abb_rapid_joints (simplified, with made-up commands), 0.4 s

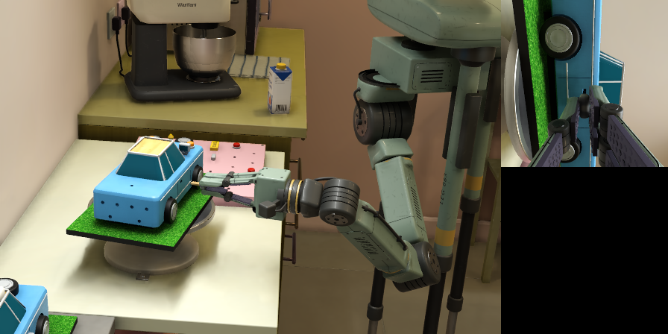R joints -90 45 44 108 -105 -65 129, 709 270 1021, 86 -51 -1, 1 0 100, 9. Torso joints 611. Base. Camera 1087 1668 1662, -29 -88 -38, -96 29 5
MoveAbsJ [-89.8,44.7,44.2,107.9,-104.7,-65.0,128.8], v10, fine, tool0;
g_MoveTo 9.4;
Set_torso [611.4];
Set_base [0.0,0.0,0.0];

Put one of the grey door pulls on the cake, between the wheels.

MoveAbsJ [-89.2,44.1,44.1,108.1,-104.6,-64.2,129.3], v20, fine, tool0;
g_MoveTo 0.0;
Set_base [0.0,0.1,0.0];
